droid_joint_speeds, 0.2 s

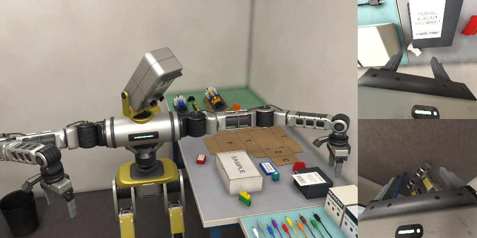R joints 105 80 -88 130 -77 100 -86, 310 -301 175, 0 0 -100, -67 -74 0, 110. L joints 88 93 -79 44 83 -92 23, 235 763 133, 3 6 -100, -95 30 -1, 72. Torso joints 404. Base. Camera 1188 0 896, -89 12 -44, 15 99 -4

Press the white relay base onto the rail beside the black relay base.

[0.00, -0.01, 0.00, 0.00, 0.00, 0.00, 0.00, 0.00, -0.19, 0.00, -0.20, -0.09, 0.32, 0.56, -0.95, 0.34, 0.000, 0.000, 0.000, 0.00]
